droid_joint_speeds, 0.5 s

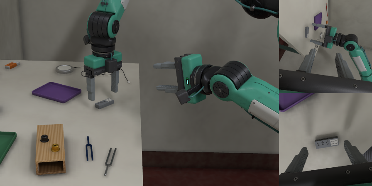R joints -28 116 -4 109 105 -50 109, 456 -533 45, 1 1 -100, -100 0 -1, 83. L joints 58 5 -72 98 -107 32 -104, 477 -290 175, 0 -97 -25, 0 -25 97, 46. Torso joints 560. Camera 1257 374 584, -66 -63 -41, -70 72 3

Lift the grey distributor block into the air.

[-0.02, 0.00, 0.01, 0.00, -0.01, 0.01, 0.01, 0.25, -0.02, -0.01, 0.00, 0.01, -0.05, -0.02, 0.03, 0.61, 0.000]
